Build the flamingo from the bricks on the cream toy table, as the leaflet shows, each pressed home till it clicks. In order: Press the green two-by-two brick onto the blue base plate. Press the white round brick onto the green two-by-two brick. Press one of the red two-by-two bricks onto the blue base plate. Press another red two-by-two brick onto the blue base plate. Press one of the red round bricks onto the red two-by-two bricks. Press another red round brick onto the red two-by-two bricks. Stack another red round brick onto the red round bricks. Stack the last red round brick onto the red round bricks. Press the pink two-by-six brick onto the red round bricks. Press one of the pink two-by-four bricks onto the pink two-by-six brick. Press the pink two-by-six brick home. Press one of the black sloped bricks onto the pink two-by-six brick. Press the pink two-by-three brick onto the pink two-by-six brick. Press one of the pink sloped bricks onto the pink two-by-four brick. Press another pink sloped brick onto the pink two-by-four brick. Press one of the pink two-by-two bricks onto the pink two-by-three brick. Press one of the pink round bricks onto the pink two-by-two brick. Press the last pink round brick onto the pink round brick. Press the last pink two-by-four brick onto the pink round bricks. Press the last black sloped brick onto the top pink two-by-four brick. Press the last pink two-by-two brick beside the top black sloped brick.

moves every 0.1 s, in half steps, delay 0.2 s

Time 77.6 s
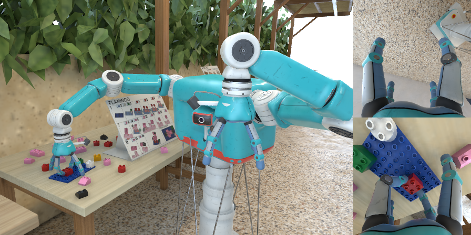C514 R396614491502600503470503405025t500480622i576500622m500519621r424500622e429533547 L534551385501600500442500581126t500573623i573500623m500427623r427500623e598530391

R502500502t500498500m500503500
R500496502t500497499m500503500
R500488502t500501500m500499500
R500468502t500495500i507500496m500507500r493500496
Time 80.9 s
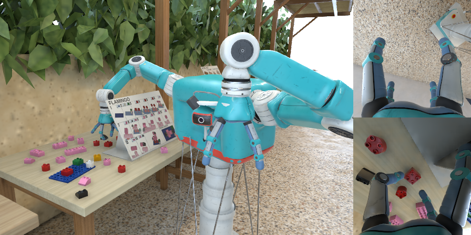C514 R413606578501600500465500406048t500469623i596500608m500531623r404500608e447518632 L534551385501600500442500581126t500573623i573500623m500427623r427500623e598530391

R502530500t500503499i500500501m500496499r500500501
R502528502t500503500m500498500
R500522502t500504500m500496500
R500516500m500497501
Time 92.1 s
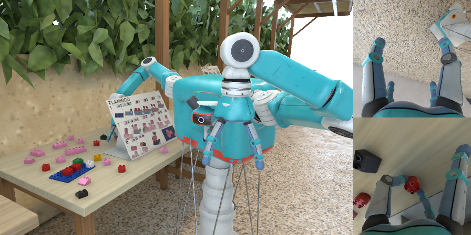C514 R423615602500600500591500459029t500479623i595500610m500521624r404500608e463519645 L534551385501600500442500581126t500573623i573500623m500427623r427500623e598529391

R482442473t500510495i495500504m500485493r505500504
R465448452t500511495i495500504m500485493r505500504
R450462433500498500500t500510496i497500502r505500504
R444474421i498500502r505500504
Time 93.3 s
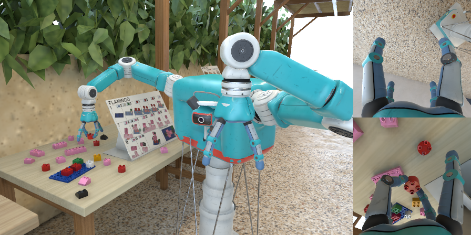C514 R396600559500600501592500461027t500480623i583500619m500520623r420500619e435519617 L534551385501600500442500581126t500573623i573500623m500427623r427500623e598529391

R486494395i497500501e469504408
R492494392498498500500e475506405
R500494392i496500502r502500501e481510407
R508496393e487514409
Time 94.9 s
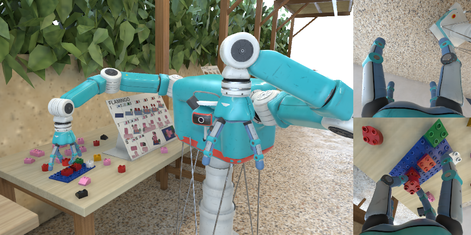C514 R396604491500600500593500464027t500480623i575500622m500520623r424500622e426531554 L534551385501600500442500581126t500573623i573500623m500427623r427500623e598529391

R500514502500498500500t500525485i502500499m500466476
R502512502m500466476r501500500
R502512502i499500500m500466476
R502508502i499500500
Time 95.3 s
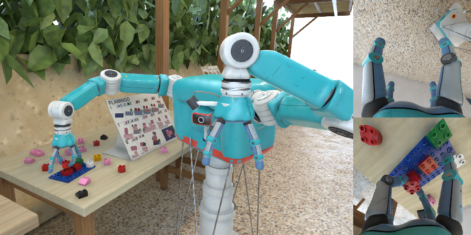C514 R395607491500600500594500465025t500481622i577500621m500519622r423500621e426532554 L534551385501600500442500581126t500573623i573500623m500427623r427500623e598529391

R502502500t500524485
hold
hold
hold
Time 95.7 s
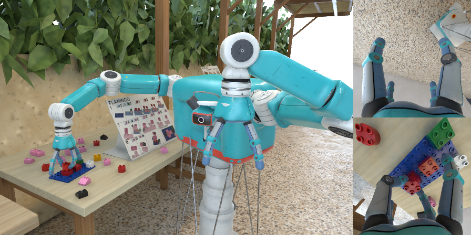C514 R396609491500600500594500466025t500481622i576500621m500519622r424500622e426534554 L534551385501600500442500581126t500573623i573500623m500427623r427500623e598529391

R502498500500498500500
hold
hold
R502498500
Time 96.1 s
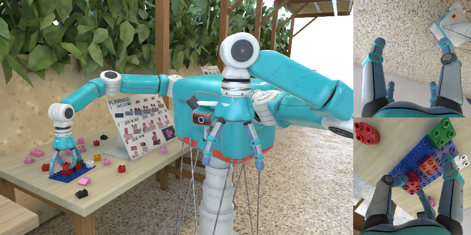C514 R396609491500600500594500466025t500481622i576500621m500519622r424500622e426534554 L534551385501600500442500581126t500573623i573500623m500427623r427500623e598529391

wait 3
R502504502
R502508502
R502512502
R502514502
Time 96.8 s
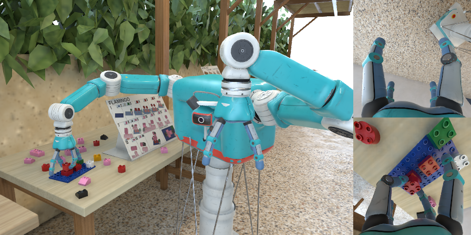C514 R396609491500600500594500466025t500481622i576500621m500519622r424500622e426534554 L534551385501600500442500581126t500573623i573500623m500427623r427500623e598529391

R502516502
R502514502
R502516502
R502518502
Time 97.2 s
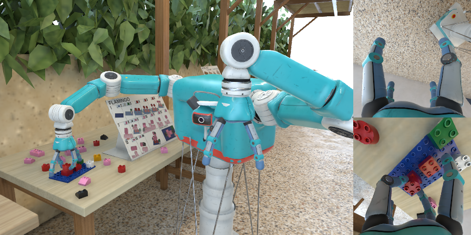C514 R396610491500600500594500466025t500481622i576500621m500519622r424500622e426535554 L534551385501600500442500581126t500573623i573500623m500427623r427500623e598529391

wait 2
R500502502t500513494m500481491
R502504502t500501500m500499500
R500504502t500499500m500501500
R502500502t500498500m500502500
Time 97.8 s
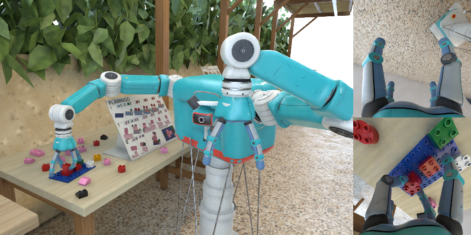C514 R396610491500600500594500466025t500481622i576500621m500519622r424500622e426535554 L534551385501600500442500581126t500573623i573500623m500427623r427500623e598530391

R500496502t500497500m500503500
R500490502t500500499i501500499m500500499r499500499
R502472502t500493500i508500496m500508500r492500496
R506454502t500493501i514500493r489500494
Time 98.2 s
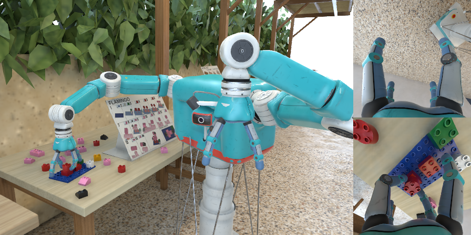C514 R396610491500600500594500466031t500478622i576500621m500522623r424500622e426535554 L534551385501600501442500581126t500573623i573500623m500427623r427500623e598529391

R524446505500502500500t500493501i512500493m500507501r485500491
R549450511500506500500i511500492
R571464516500510500500i506500494r492500495e498454538
R587482521502512500500t500499500i508500493m500501500r494500496e500460534
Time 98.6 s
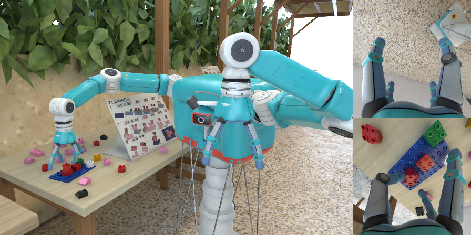C514 R398602492500600500594500466045t500471623i589500615m500529623r414500616e426530556 L534551385501600501442500581126t500573623i573500623m500427623r427500623e598529391

R597496523502512500500r496500497e502464532
R599504523500512498500e501474524
R597510523500512498500i503500497e503480514
R595514521500512498500i503500497
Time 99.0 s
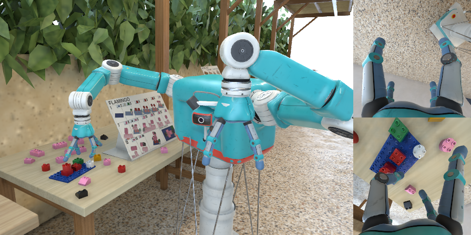C514 R416598496500600501591501458048t500469623i593500611m500531623r405500610e426521564 L534551385501600501442500581126t500573623i573500623m500427623r427500623e598529391

R589516519500510500500
R581518520502510500500
R565524514500508498500
R547528509500506498500
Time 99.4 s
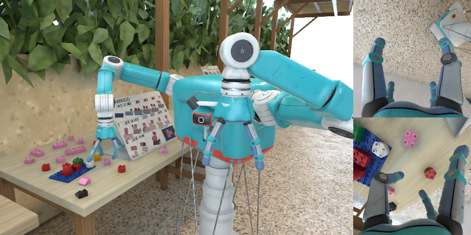C514 R436601501500600500587500450049t500469623i593500611m500531623r404500609e426517566 L534551385501600501442500581126t500573623i573500623m500427623r427500623e598529391

R524518507
R508504504500502500500
hold
hold
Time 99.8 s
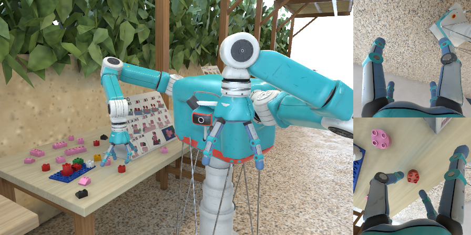C514 R447606503501600501584500446049t500469623i593500611m500531623r404500609e426519564 L534551385501600501442500581126t500573623i573500623m500427623r427500623e598529391

R502510500500496500500
R506524500500494502500t500503500i503500497m500497500
R504532500t500503499i503500498m500495499e499512486
R502530500t500503500m500497500
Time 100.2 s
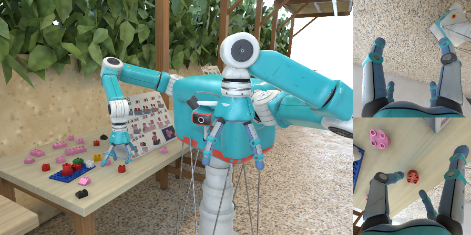C514 R447607503501600501585500447049t500469623i593500611m500531623r404500609e426519564 L534551385501600500442500581126t500573623i573500623m500427623r427500623e598529391

R502524500t500504500m500496500
R502516502m500496501
R500506502t500504500i501500499m500496500
Rt500504500m500495500
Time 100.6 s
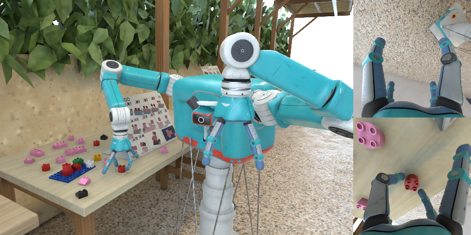C514 R448614503500600501586500448041t500473623i595500609m500527623r404500609e426523561 L534551385501600500442500581126t500573623i573500623m500427623r427500623e598529391

Rt500504501m500495500
Rt500504500m500495500
R500494500t500505500m500495500
R496476500t500503499m500496498
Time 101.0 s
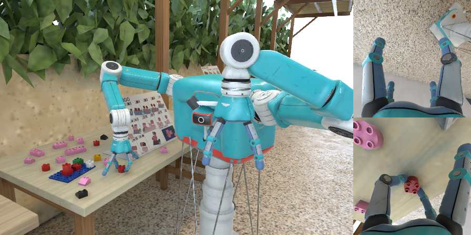C514 R448616503500600501586500448031t500478623i596500609m500522623r404500609e426523561 L534551385501600500442500581126t500573623i573500623m500427623r427500623e598529391

R488456499498502500500t500506497i497500503m500490495r501500501
R462452500498508500500t500510495i495500504m500484492r505500504
R436458502500514500500i495500504r507500506
R416464501500518500500t500511495i495500504
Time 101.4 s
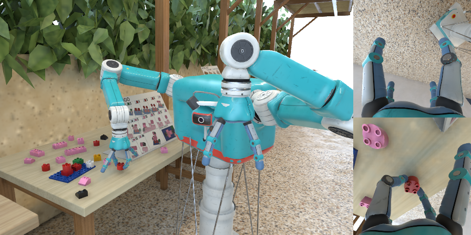C514 R446611503500600500585500448028t500479623i596500609m500520623r404500609e426521563 L534551385501600501442500581126t500573623i573500623m500427623r427500623e598529391

R406468501500520500500i495500504r505500504e499492522
R402472501500520500500i495500504r505500504
R402474501500520500500i494500504m500485493
R406480501500520500500
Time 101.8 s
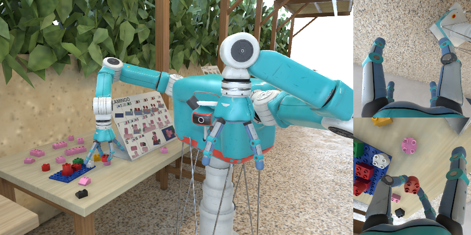C514 R429603503500600500578500437027t500480623i590500614m500520623r411500614e425519569 L534551385501600500442500581126t500573623i573500623m500427623r427500623e598530391

R412486501500518500500i496500502r502500501
R428498500500516502500i496500502
R446510501500514502500i495500503r501500501
R472510502i495500503r503500502
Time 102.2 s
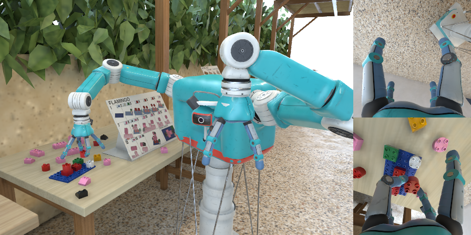C514 R408599502501600500568500426027t500480623i584500618m500520623r415500617e425522569 L534551385501600500442500581126t500573623i573500623m500427623r427500623e598530391

R492500500
Ri498500501r501500500
hold
R500500502t500513494i500500499m500481491r500500499
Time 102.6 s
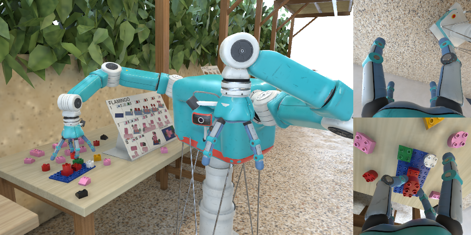C514 R400601502500600500563500422027t500480623i578500621m500520623r417500619e424525567 L534551385501600500442500581126t500573623i573500623m500427623r427500623e598530391

R502508502t500521488i501500499m500471482r502500501e502496498
R502514502t500525484i499500500m500465475r504500502
R504518500502500500500r505500503
R504520500
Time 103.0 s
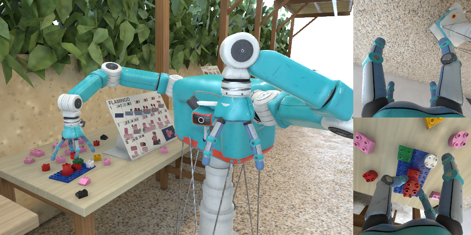C514 R400602502500600500563500422026t500480623i577500621m500519623r419500619e424524567 L534551385501600500442500581126t500573623i573500623m500427623r427500623e598529391

R502518502502498500500t500524485i499500501r503500501
R500514502i499500501
R500510502500500500500
R502506500
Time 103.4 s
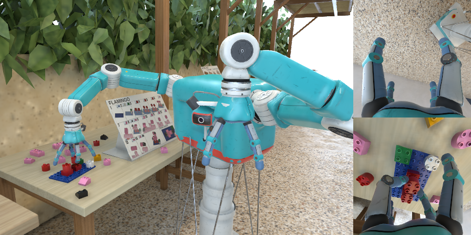C514 R400607502500600501563501423025t500481622i577500621m500519623r423500622e424527565 L534551385501600500442500581126t500573623i573500623m500427623r427500623e598529391

R502502500
hold
hold
R502502502
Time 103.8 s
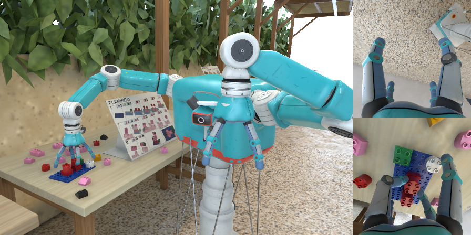C514 R400609502500600502563501423025t500481622i576500622m500519623r424500621e424528565 L534551385501600500442500581126t500573623i573500623m500427623r427500623e598529391

R502506502
R502510502
R502514502
R502516502
R502514502
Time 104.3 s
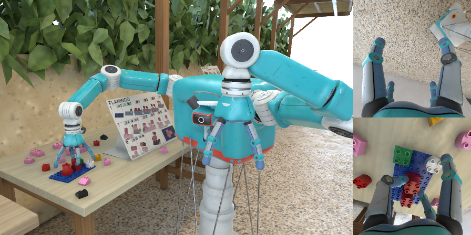C514 R400609502500600501563501423025t500481622i576500622m500519622r424500621e424528565 L534551385501600500442500581126t500573623i573500623m500427623r427500623e598529391

R502514502
R502516502
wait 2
R500502502t500513494m500481491
Rt500501500m500499500
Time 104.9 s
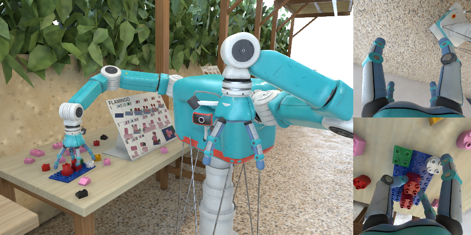C514 R400610502500600501563501423025t500481622i576500622m500519622r424500621e424529565 L534551385501600500442500581126t500573623i573500623m500427623r427500623e598529391

Rt500499500m500501500
R502500502t500497500m500502500
R502496502t500497500m500502500
R500488500t500500499m500499500
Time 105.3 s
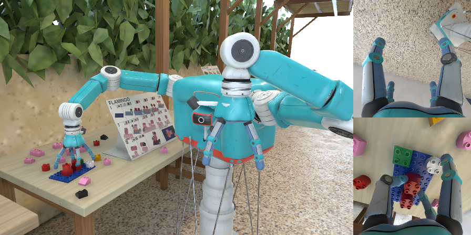C514 R400610502500600501563501423029t500479622i576500622m500521623r424500621e424529565 L534551385501600500442500581126t500573623i573500623m500427623r427500623e598530391

R500470502t500493500i507500496m500507500r493500497
R500452508t500493501i512500493m500508500r489500494
R502448528500498500500t500493501i515500490r488500493
R501454554i512500492r489500493
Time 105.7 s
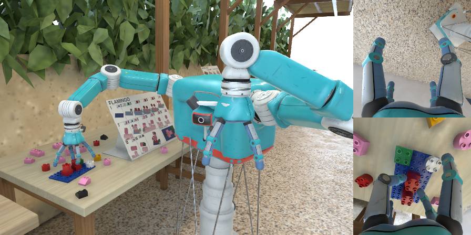C514 R400606503500600502563501423037t500474622i579500620m500525623r421500620e424528565 L534551385501600501442500581126t500573623i573500623m500427623r427500623e598529391

R498466578500496500500i509500493r490500493e502470574
R497480594500494498500i506500495m500501500r493500494e505478586
R497492600e509486590
R498500604500496500500r498500498e513492587
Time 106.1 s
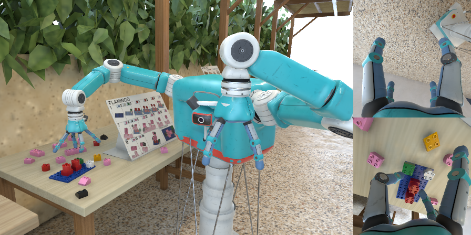C514 R400598516500600501565501424047t500470623i593500611m500530623r407500611e424521577 L534551385501600501442500581126t500573623i573500623m500427623r427500623e598529391

R498502604500494500500i501500499r498500498e519494589
R498504604r498500498e523498585
R500506604500496500500e529500585
R498508604500494500500r498500498e532502580
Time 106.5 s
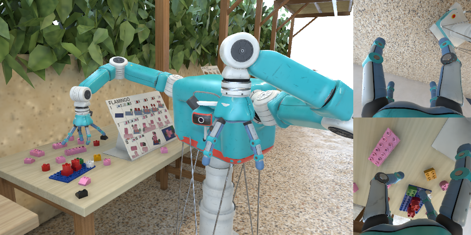C514 R399598538500600501568500427048t500469623i596500609m500531623r407500612e427519597 L534551385501600501442500581126t500573623i573500623m500427623r427500623e598529391

R498510604r498500498e534502572
R497512600500496500500r498500498
R499514592500494500500
R499516586
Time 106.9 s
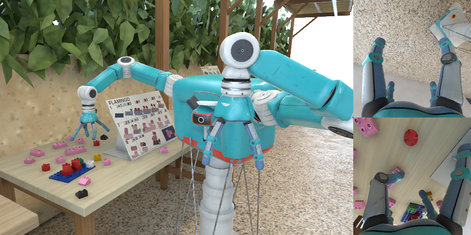C514 R398601561500600501570500429048t500469623i596500608m500531623r409500613e434519615 L534551385501600501442500581126t500573623i573500623m500427623r427500623e598529391

R498522568500498500500
R499526550500498500500
R500516528
hold
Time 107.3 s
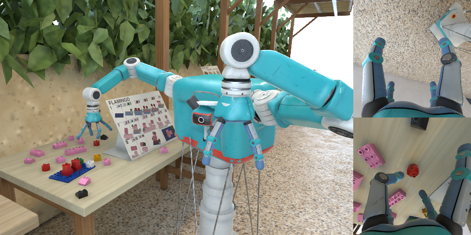C514 R397606578500600500572500431048t500469623i596500608m500531623r410500614e441520626 L534551385501600500442500581126t500573623i573500623m500427623r427500623e598529391

hold
hold
R504510500
R506522502t500503500m500497500r494500495
R506530502t500503499i500500501m500496499
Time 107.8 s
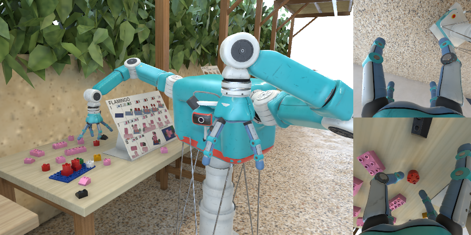C514 R397607580501600501572500431048t500469623i596500608m500531623r410500614e441521627 L534551385501600500442500581126t500573623i573500623m500427623r427500623e598529391

R502530500t500502500m500498500
R500524500t500504501m500496501r497500497
R500516500t500503501m500497501
Rt500505500m500496500
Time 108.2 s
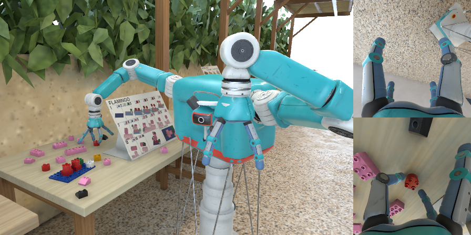C514 R398613580501600501572500431043t500472622i596500608m500528622r405500610e440522626 L534551385501600500442500581126t500573623i573500623m500427623r427500623e598529391

R502500502t500506500m500495500
Ri501500499m500495500
Rt500505500m500495500
R500494500t500502500m500499500
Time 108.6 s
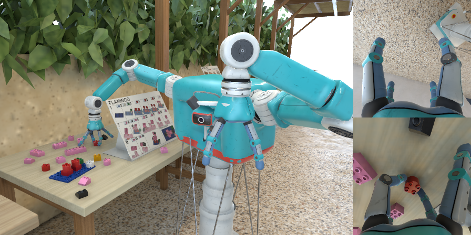C514 R398616580501600501573500431033t500477623i596500609m500524623r407500611e439523625 L534551385501600500442500581126t500573623i573500623m500427623r427500623e598529391

R500474498498498502500t500505498i499500501m500494497r498500498
R500454494t500508496i495500504m500488494r501500500
R501446474t500511495m500484493r503500502
R499448448500498500500t500510495i495500504r504500503
